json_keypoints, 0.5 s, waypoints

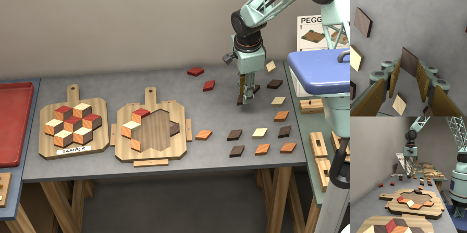R 657 317 884, 1 -1 -100, 98 19 1, 33. Base. Camera -634 521 2285, 65 3 -76, -3 -100 -6
{"arm": {"points": [655.8, 318.1, 1004.4, 630.7, 312.0, 884.3, 682.8, 322.2, 884.6]}, "base": [0.0, 0.0, 0.000]}

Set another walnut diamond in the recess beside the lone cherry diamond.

{"arm": {"points": [579.3, 501.8, 1006.1, 558.9, 493.4, 886.1, 600.4, 509.0, 886.2]}, "base": [0.0, 0.1, 0.000]}
